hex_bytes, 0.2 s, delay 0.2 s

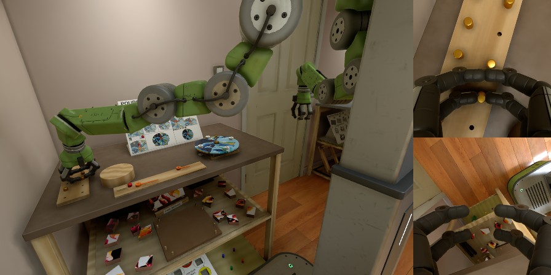R 506 286 1004, 0 100 0, 1 0 -100, 30, tips 18 -23 131, 18 23 131, -18 23 131, -18 -23 131. L -499 353 613, -32 90 30, 68 0 73, 0, tips 19 8 126, 18 -4 125, -18 -13 129, -18 12 129. Base. Camera 1211, -2 34 94, 100 5 0

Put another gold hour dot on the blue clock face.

800800800800800800C3580080080080080080080080080080080080085D806731800800800EE3801813800800800800800800800800800800800800800
